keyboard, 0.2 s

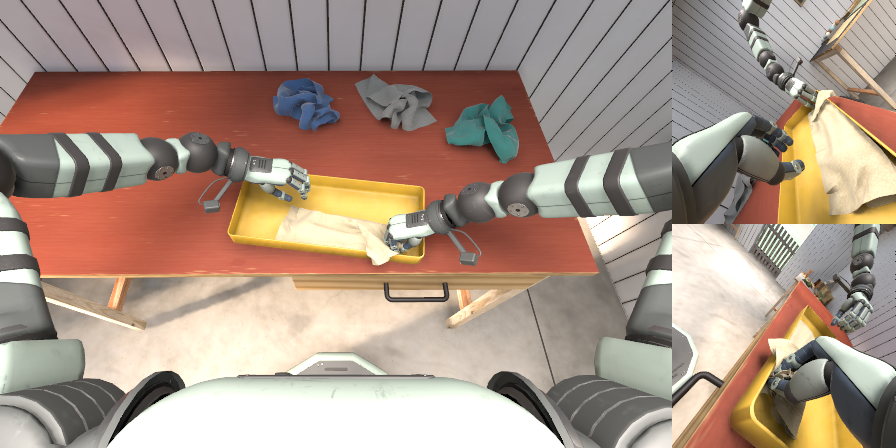R 124 632 273, -14 99 -10, -99 -12 12, 0, tips 12 30 104, 19 39 104, 6 39 106, -11 38 102. L -84 564 364, 43 90 0, -90 43 1, 23, tips 13 -21 104, 17 -56 105, 4 -57 105, -10 -57 102. Base. Head 0 62. Camera 1515, 0 88 47, 100 0 0

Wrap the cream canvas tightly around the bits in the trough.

R> d1 r1 s1 thumb 0 -7 3 index 1 7 3 middle 0 6 2 ring -1 4 1 L> x1
